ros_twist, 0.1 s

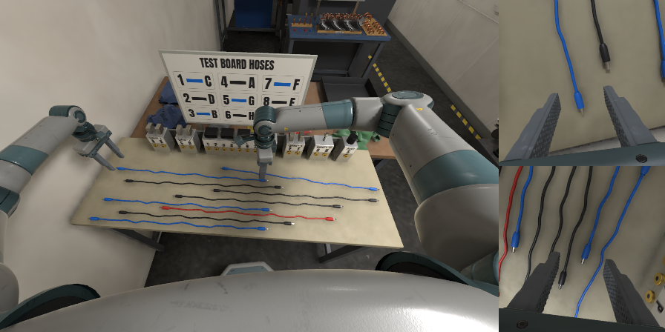R 535 -89 123, 0 0 -100, 100 -1 0, 60. L 653 548 86, -1 -1 -100, -96 27 0, 60. Base. Head -5 56. Camera 128 -4 763, 55 -5 -83, -9 -100 0

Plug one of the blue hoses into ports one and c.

right_twist: {linear: {x: 0.021, y: -0.027, z: -0.076}, angular: {x: 0.01, y: 0.00, z: -0.27}}
right_gripper: {position: 0.060}
left_twist: {linear: {x: 0.022, y: 0.035, z: -0.022}, angular: {x: -0.01, y: 0.00, z: 0.19}}
left_gripper: {position: 0.060}
cmd_vel: {linear: {x: 0.000, y: 0.000}, angular: {z: 0.00}}
head: {pan: 0.00, tilt: 0.00}
